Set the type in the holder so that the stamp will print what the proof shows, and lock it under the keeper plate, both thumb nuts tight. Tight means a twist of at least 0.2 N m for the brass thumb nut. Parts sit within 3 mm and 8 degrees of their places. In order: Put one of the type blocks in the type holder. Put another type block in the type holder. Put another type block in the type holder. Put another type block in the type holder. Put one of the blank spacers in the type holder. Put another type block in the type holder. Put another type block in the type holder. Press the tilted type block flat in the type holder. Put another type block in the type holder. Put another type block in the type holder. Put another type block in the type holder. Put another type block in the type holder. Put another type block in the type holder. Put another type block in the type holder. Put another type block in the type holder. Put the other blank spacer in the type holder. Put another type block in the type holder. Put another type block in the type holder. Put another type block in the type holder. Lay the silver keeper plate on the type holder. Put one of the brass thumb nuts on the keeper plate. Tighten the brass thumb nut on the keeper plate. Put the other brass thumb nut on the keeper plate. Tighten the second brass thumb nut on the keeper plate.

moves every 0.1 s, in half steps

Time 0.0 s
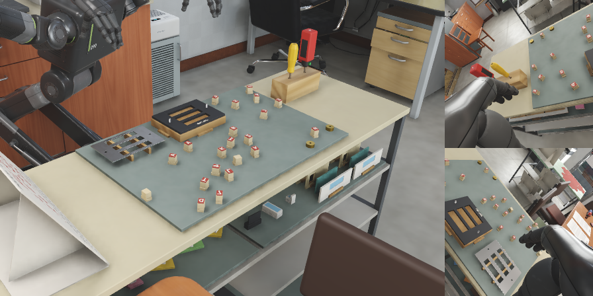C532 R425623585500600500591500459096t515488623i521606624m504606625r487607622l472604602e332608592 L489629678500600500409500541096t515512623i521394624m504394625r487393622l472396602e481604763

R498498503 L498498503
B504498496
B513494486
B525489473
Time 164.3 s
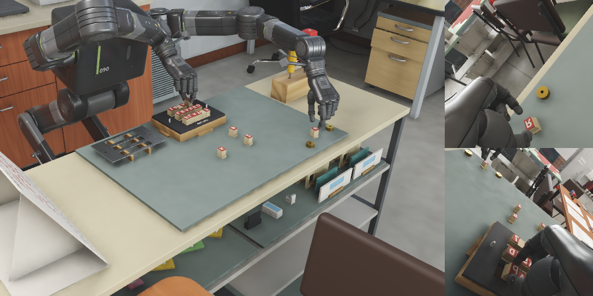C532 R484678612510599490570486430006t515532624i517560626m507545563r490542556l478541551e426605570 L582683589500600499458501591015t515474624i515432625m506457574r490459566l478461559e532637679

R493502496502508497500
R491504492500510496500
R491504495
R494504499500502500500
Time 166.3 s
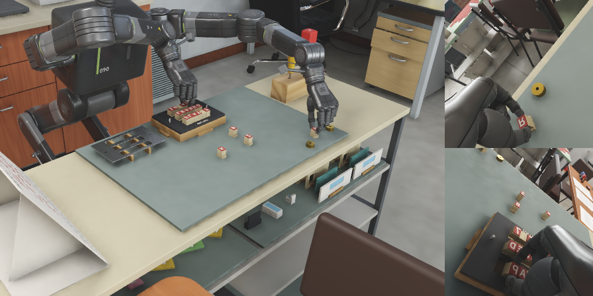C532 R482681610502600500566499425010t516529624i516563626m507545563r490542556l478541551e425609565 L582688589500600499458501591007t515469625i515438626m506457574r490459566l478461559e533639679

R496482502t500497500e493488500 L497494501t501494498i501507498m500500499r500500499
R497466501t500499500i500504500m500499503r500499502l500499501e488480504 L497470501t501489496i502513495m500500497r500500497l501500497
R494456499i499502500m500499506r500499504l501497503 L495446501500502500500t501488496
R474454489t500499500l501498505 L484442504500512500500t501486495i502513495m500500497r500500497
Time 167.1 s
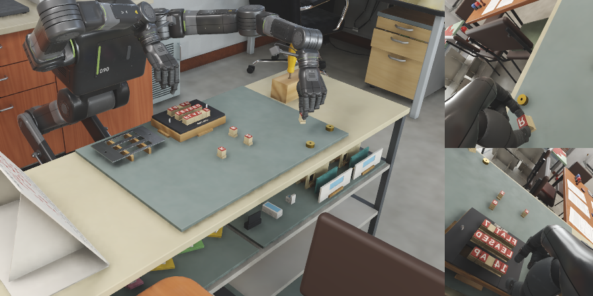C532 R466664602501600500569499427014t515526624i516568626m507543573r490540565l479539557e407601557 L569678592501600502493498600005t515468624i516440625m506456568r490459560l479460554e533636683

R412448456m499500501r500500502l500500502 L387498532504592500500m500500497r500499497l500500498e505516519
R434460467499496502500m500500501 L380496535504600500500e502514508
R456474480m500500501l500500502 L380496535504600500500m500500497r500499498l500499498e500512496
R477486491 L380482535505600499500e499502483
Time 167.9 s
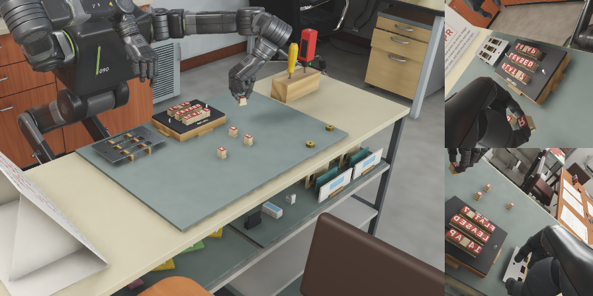C532 R454657596500600500570500429014t515526624i516568626m506543574r490540566l478539560e389600550 L522671605508600501596491526006t515468624i516440625m507455563r490458556l478459551e533636682

L379492537503600495500e491498457
L379498537502600497500e489496456
L379500537502598497500e486496449
L391498532499588497500e485496448
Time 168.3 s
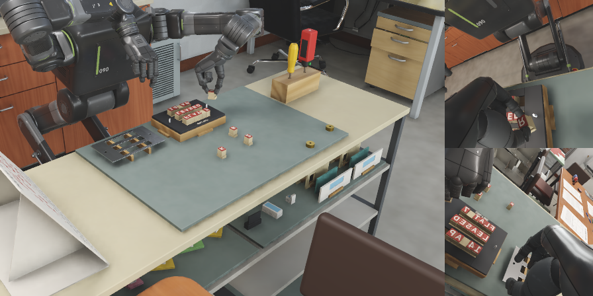C532 R454657595500600500570500429014t515526624i516568626m506543574r490540566l478539560e389600550 L499670612511599495591488460006t515468624i516440625m507455563r490458556l478459551e531635674

L408500528499576497500e486500454
L431508521501558498500e487490464
L456516515500536500500e489484477
L476530509500518500500e497498493
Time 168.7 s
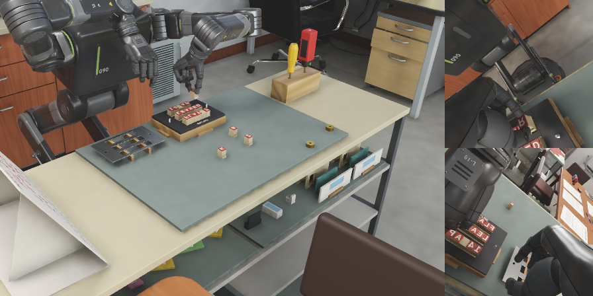C532 R454657595500600500570500429014t515526624i516568626m506543574r490540566l478539560e389600550 L487672615510599490571486431006t515468624i516440625m507455563r490458556l478459551e529633667

R499498502 L490538505e501512498
L497528501
L500508500
hold
hold
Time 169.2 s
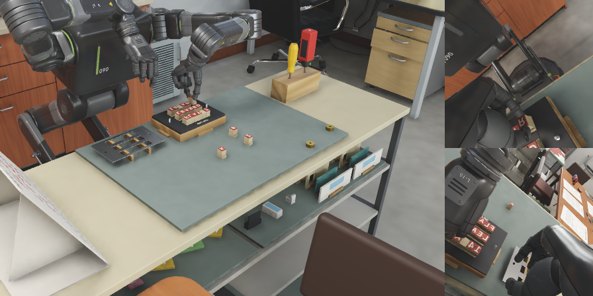C532 R454657595500600500570500429014t515526624i516568626m506543574r490540566l478539560e389600550 L486677615510599490570486430006t515468624i516440625m507455563r490458556l478459551e529635667

L499498502
hold
L502500501
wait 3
L496498500
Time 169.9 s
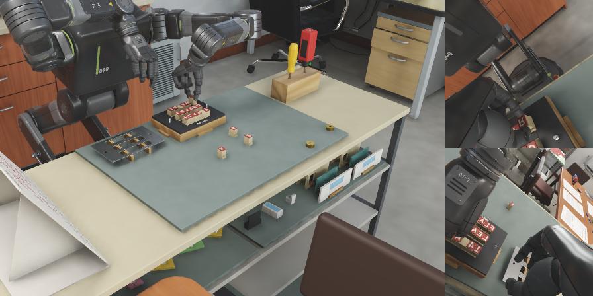C532 R454657595500600500570500429014t515526624i516568626m506543574r490540566l478539560e389600550 L486677615510599490570486430006t515468624i516440625m507455563r490458556l478459551e529635667

L493500496502500501500
L493502493
L493502493
L495502497499500502500
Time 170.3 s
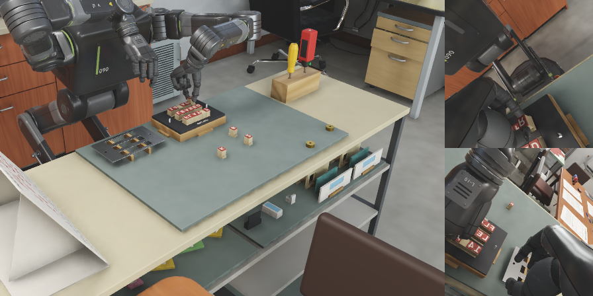C532 R454657595500600500570500429014t515526624i516568626m506543574r490540566l478539560e389600550 L485678614509599491570487430006t515468624i516440625m507455563r490458556l478459551e528635666

L498504499
L499506502
L498506503
L496502502502500501500
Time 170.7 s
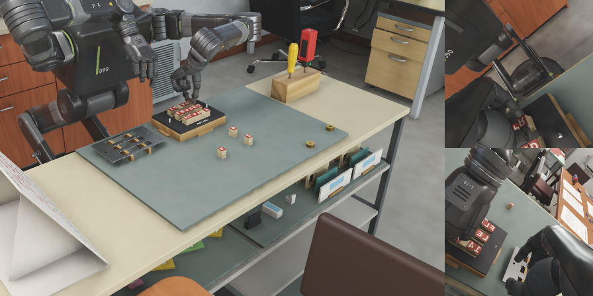C532 R454657595500600500570500429014t515526624i516568626m506543574r490540566l478539560e389600550 L485680614508599491570488430006t515468624i516440625m507455563r490458556l478459551e529636666

L499500502507500504500
L503500499512500512500
L505502496517500515500
L503502495512500512500
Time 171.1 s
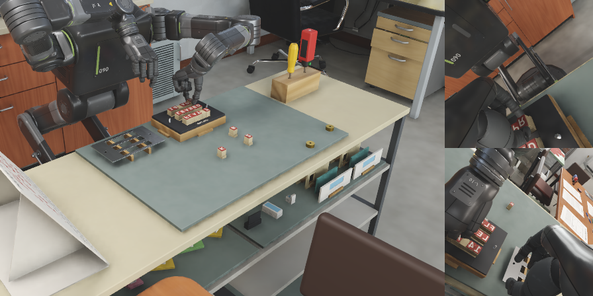C532 R454657595500600500570500429014t515526624i516568626m506543574r490540566l478539560e389600550 L486680614500600499571499429006t515468624i516440625m507455563r490458556l478459551e528639664

L501502498506500506500
hold
hold
hold
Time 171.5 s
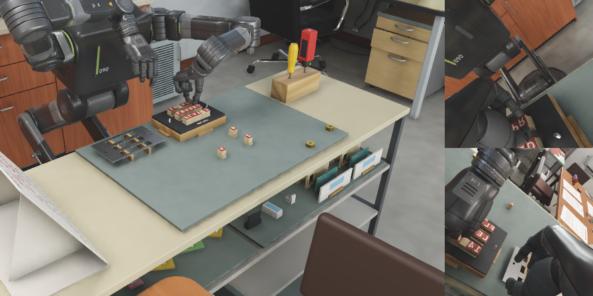C532 R454657595500600500570500429014t515526624i516568626m506543574r490540566l478539560e389600550 L486680613499600501571501429006t515468624i516440625m507455563r490458556l478459551e528640663

L500500500t502487496i502512496r500499500l500499500
Lt501494499i501506499
L499500502t500501500i500499500r500501500l500501500
Lr500501500l500501500
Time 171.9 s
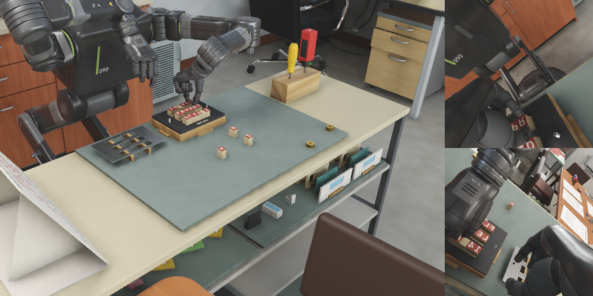C532 R454657595500600500570500429014t515526624i516568626m506543574r490540566l478539560e389600550 L486681613499600501571501429008t515470624i516438625m507455563r490458556l478459551e528640663

L496498502t500502500i500499500
L496496502t500502500i500498500
L495490504t500503500i500497500
L498482503i500497500m500500501
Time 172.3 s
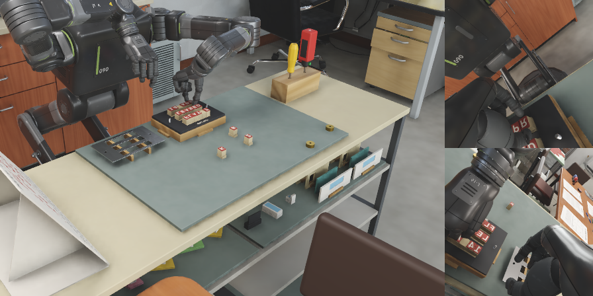C532 R454657595500600500570500429014t515526624i516568626m506543574r490540566l478539560e389600550 L485680614499600501571501429012t515473624i516436625m507455563r490458556l478459551e528640663

L498468503i499497500m500499503r500501502l501501502e497478498
L499458502m500500504r500501506l501501505
L500460500t500501500i499498500m500501504r500501505l501501504
L501472498i500499500m500502507
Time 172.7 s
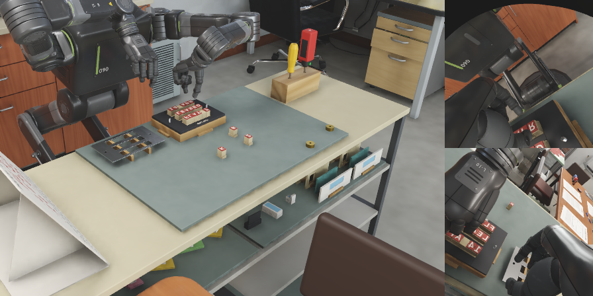C532 R454657595500600500570500429014t515526624i516568626m506543574r490540566l478539560e389600550 L485673614499600500571501430014t515474624i515433625m507456567r490460561l478460555e528635663

L501484498r500500502l500500502
Lm499499504r500500502
Lm499500502r500500502
Lm500500502r500500502l500500502
Lm500500502r500500502
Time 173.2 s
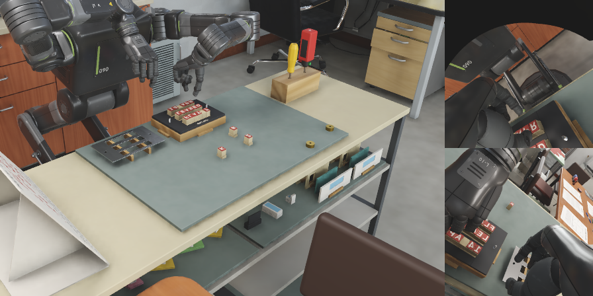C532 R454657595500600500570500429014t515526624i516568626m506543574r490540566l478539560e389600550 L486672613499600501571501429014t515474624i515432625m506457573r490460564l478460558e527635663

Lr500500502 B497501495
Ll501500501 B490504481
B482508463
B475511450
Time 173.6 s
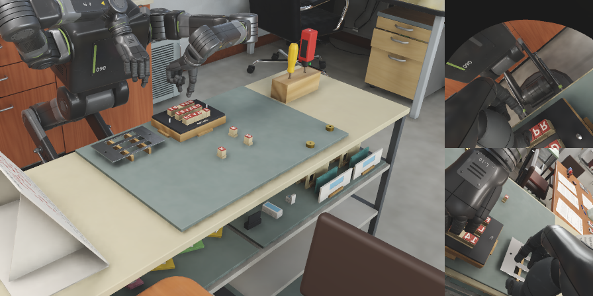C532 R446657597500600500565500424014t515526624i516568626m506543574r490540566l478539560e380600555 L479672612499600501565502424015t515474624i515432625m506456574r490460566l479460559e525635660

B472512446
B474511451
B482508464
L505502496502500501500 B491504482
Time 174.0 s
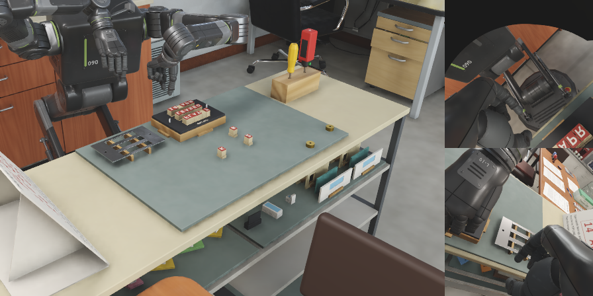C532 R432657602501600499554499416014t515526624i516568626m506543574r490540566l478539560e360600570 L466671613499600501555501416015t515474624i515432625m506456574r490460566l479460559e518635652

hold
hold
L497498501
hold
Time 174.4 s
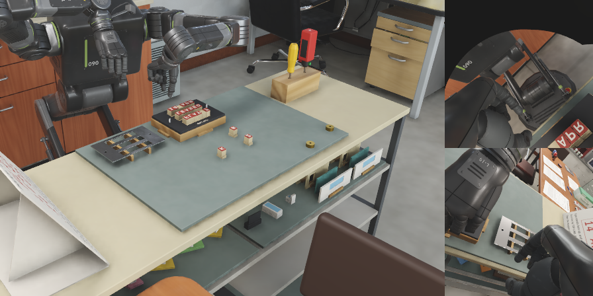C532 R432658601500600500554500416014t515526624i516568626m506543574r490540566l478539560e359600571 L467672612499600502555502416015t515474624i515432625m506456574r490460566l479460559e518635652

hold
hold
hold
R497506475498498496500t500501500i499499499 L499500495501482498500t500502500i500498500
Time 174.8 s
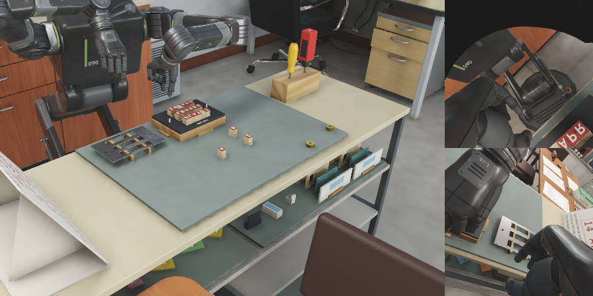C532 R432657601501600500554499416014t515526624i516568626m506543574r490540566l478539560e359600571 L467672612499600501555502417015t515474624i515432625m506456574r490460566l479460559e518635652

R494516445494496491500 L498500487501462498500t500508500i500492500
R490528409492494486500i499499500 L497502477502440497500t500511500i500489500
R486534384490490482500 L496502472505424496500e517494527
R486538370486490480500 L496504467505414496500e520490533
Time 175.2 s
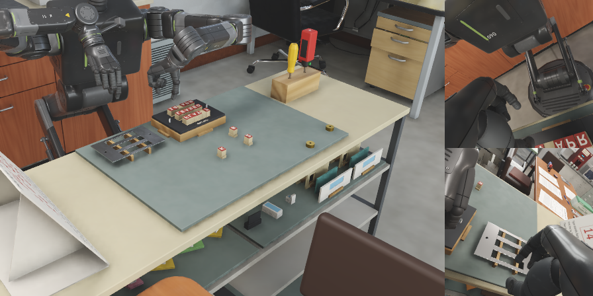C532 R431663581511599495558489419013t515527624i515567626m506543574r490540566l478539560e346612565 L466673607500600504586502449030t515484624i515421625m506456574r490460566l479460559e520635655

R484540364485488479500 L496502467505410496500e523494540
R486542365487488478500 L496502467505408499500e521494539
R486540365487488478500 L499502467505408499500e521490543
R488536378489490479500 L499504467504410500500e520486545
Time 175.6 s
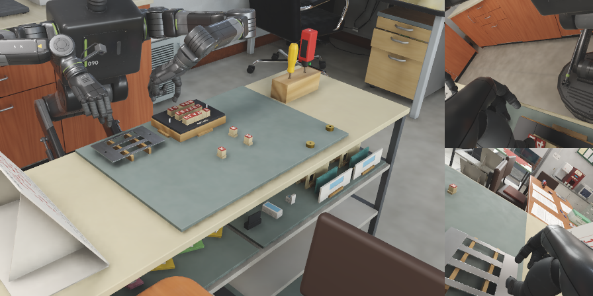C532 R430672554525596488562475426013t515527624i515567626m506543574r490540566l478539560e325630565 L466674600499600509599501510032t515485624i515421625m506456574r490460566l479460559e524633663

R487532394490490482500 L499504467504410500500e516482543
R491522422492492486500 L500502469505408503500e513476541
R495514447495496490500 L500500469505408503500e507468535
R498524476496498495500 L500500469502410504500e499458528
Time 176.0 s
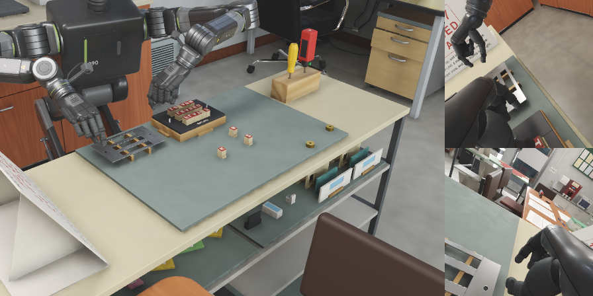C532 R429677539534593486563467430013t515527624i515567626m506543574r490540566l478539560e318637567 L466675593491599510574500567032t515485624i515421625m506456574r490460566l479460559e526628671

R500534493 L498498468502408504500e492446521
R501526503 L499498471501412505500e481434512
L498498473501414505500e469418505
L498496473501418505500e456412492
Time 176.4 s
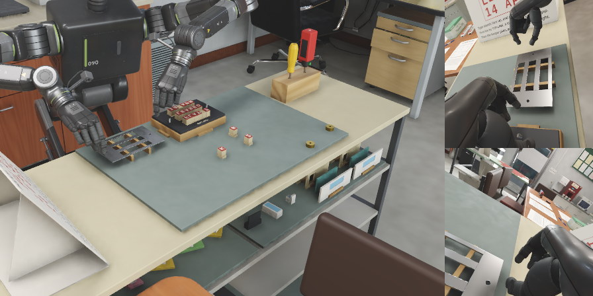C532 R429681538534593485563466430013t515527624i515567626m506543574r490540566l478539560e318639567 L466675587483599504522500598032t515485624i515421625m506456574r490460566l479460559e523615674

L497496475501420505500e453426481
L498498473500418504500e463460468
L499498471499412506500e465482453
L499504471497414505500
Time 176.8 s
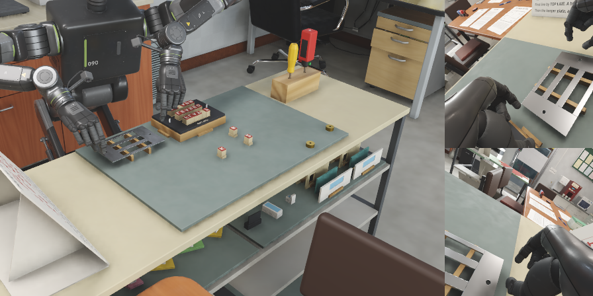C532 R429682538534593485563466430013t515527624i515567626m506543574r490540566l478539560e318639567 L465675580480598493465500594032t515485624i515421625m506456574r490460566l479460559e515605668

L497514475497422505500
L497518482498438503500
L497512489498456503500
L500514496497474501500
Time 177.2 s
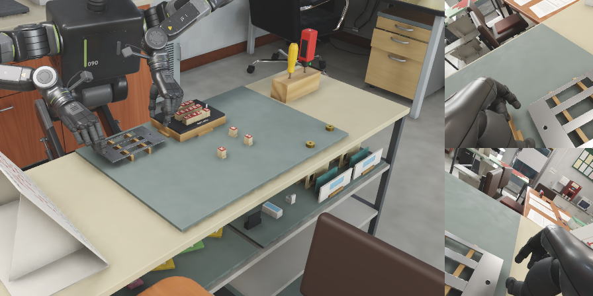C532 R429682538534593485563466430013t515527624i515567626m506543574r490540566l478539560e318639567 L465678576482597484432500573032t515485624i515421625m506456574r490460566l479460559e507603657

L501528498497488501500
L501532503500496500500e496512484
L501518503e496504491
hold
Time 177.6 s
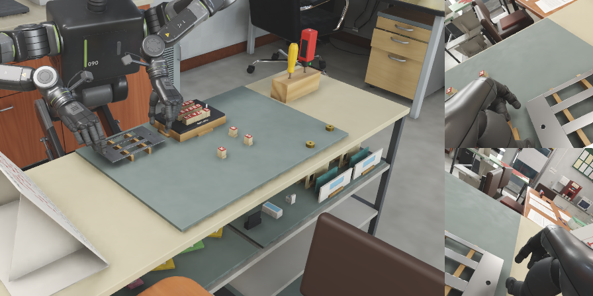C532 R429681538534593485563466430013t515527624i515567626m506543574r490540566l478539560e318639567 L465683576483597483429500571032t515485624i515421625m506456574r490460566l479460559e506605654

hold
hold
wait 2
R503498502
L501496503
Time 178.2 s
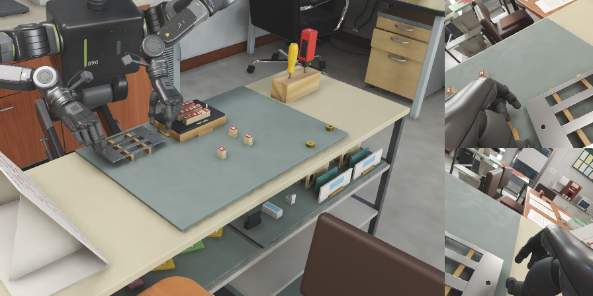C532 R429682538534593485563466430013t515527624i515567626m506543574r490540566l478539560e318639567 L465683576483597483429500571032t515485624i515421625m506456574r490460566l479460559e506605654

R503496502
hold
hold
hold
R498514503 L501514503
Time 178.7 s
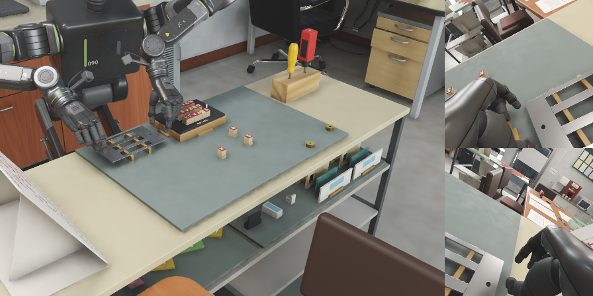C532 R429681538534593485563466430013t515527624i515567626m506543574r490540566l478539560e318639567 L465683576483597483429500571032t515485624i515421625m506456574r490460566l479460559e506604654

R498528503 L502530504
R500532504 L501534503
R502520504 L499522502
R505508508 L496508500
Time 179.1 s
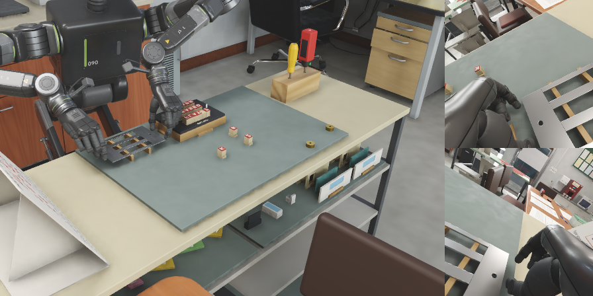C532 R429687539534593486563466430013t515527624i515567626m506543574r490540566l478539560e318642566 L465689576483597483429500571032t515485624i515421625m506456574r490460566l479460559e507608652

R506500509 L494502499
R508498510 L491498495
R508498510 L493498496
L495498497
